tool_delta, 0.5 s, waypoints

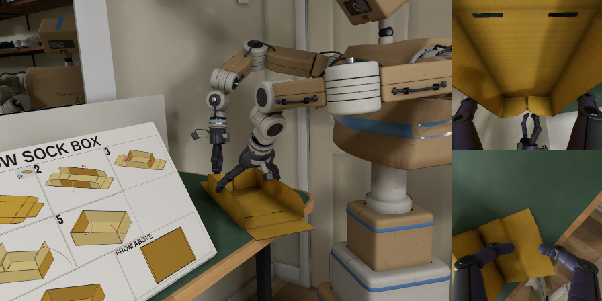R -47 352 1276, -6 97 -23, 13 24 96, 36, tips 0 -27 130, 0 26 130. L 43 328 1055, -20 82 54, -94 0 -34, 126, tips 0 84 139, 0 -82 140. Base. Camera 379, -1 21 98, 100 6 0

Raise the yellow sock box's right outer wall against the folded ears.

R506509503499505486501t500500499i500501500 L501500502500500500500t500493503i500516506 B500500500
